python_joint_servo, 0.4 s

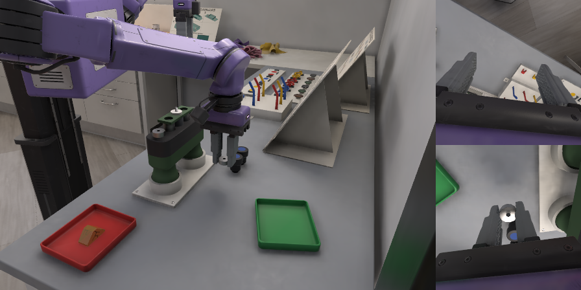R joints 113 60 58 102 -55 -90 -7, 506 -308 927, 1 0 -100, -95 31 -1, 24. L joints 142 40 68 123 100 99 -138, 345 98 1114, 0 0 -100, 0 100 0, 94. Torso joints 747. Base. Camera 546 -909 1269, -8 89 -46, 99 10 2
right.servo_j([1.973, 1.048, 1.004, 1.783, -0.957, -1.571, -0.126])
right.gripper.move(0.024)
left.servo_j([2.486, 0.698, 1.192, 2.153, 1.745, 1.735, -2.403])
left.gripper.move(0.094)
torso.move(0.747)
base.move(0.000, 0.000, 0.000)

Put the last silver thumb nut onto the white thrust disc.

right.servo_j([2.092, 1.068, 1.119, 1.779, -0.735, -1.861, -0.622])
right.gripper.move(0.018)
left.servo_j([2.486, 0.698, 1.192, 2.154, 1.744, 1.734, -2.401])
